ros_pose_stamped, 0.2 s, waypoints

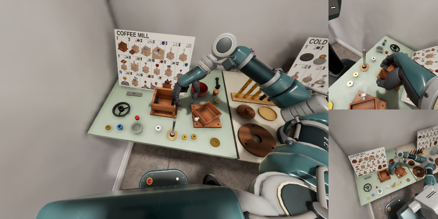R 399 -116 147, -34 2 -94, 5 100 0, 39, tips 15 20 124, 23 74 125, 6 74 125, -10 40 66, -21 39 60. Base. Camera 122 -8 517, 54 -4 -84, -7 -100 0
pose: {position: {x: 0.3989, y: -0.1156, z: 0.1471}, orientation: {x: -0.027, y: -0.984, z: -0.003, w: 0.174}}
gripper: {position: 0.0387}
thumb: {thumb_x: 0.0146, thumb_y: 0.0200, thumb_z: 0.1243}
index: {index_x: 0.0234, index_y: 0.0736, index_z: 0.1251}
middle: {middle_x: 0.0064, middle_y: 0.0736, middle_z: 0.1255}
ring: {ring_x: -0.0099, ring_y: 0.0404, ring_z: 0.0663}
little: {little_x: -0.0214, little_y: 0.0391, little_z: 0.0597}
base: {forward: 0.0000, left: 0.0000, turn_left: 0.000}

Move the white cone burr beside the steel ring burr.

pose: {position: {x: 0.3992, y: -0.1156, z: 0.1469}, orientation: {x: -0.027, y: -0.984, z: -0.003, w: 0.174}}
gripper: {position: 0.0388}
thumb: {thumb_x: 0.0145, thumb_y: 0.0198, thumb_z: 0.1245}
index: {index_x: 0.0234, index_y: 0.0738, index_z: 0.1251}
middle: {middle_x: 0.0064, middle_y: 0.0735, middle_z: 0.1248}
ring: {ring_x: -0.0100, ring_y: 0.0405, ring_z: 0.0657}
little: {little_x: -0.0215, little_y: 0.0392, little_z: 0.0594}
base: {forward: -0.0136, left: -0.0325, turn_left: 0.115}
